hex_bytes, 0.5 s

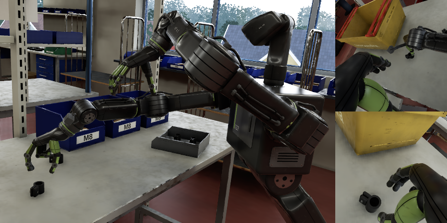R -364 455 937, -6 96 -27, -100 -7 0, 50, tips 15 14 124, 24 79 125, 6 79 125, -10 40 66, -21 39 60. L -86 183 929, 0 100 0, 99 0 15, 96, tips 15 12 123, 21 -106 124, 4 -106 125, -13 -107 122, -28 -104 102. Camera 528, 2 25 97, 100 -8 0

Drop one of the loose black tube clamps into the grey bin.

84C81E9887FE7FE8247AF800800800800800800800800800800800800800800800800800800800800800000800800800800800800800800800800800800800800800
